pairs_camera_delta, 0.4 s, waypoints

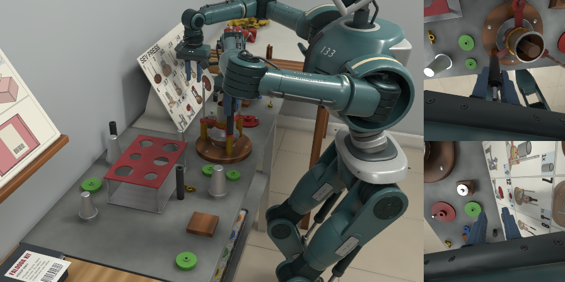R -64 -224 1625, -1 85 53, -95 -16 25, 28. L 56 -94 1381, -1 85 53, 60 -42 68, 20. Base. Camera 828, 1 -85 -53

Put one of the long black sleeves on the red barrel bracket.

R: position x=+0 y=-3 z=-2 rotation rx=-0.2 ry=+0.0 rz=+0.0 | L: position x=+0 y=+3 z=+2 grip=-6 | base forward=+0 left=+0 turn_left=+0.0
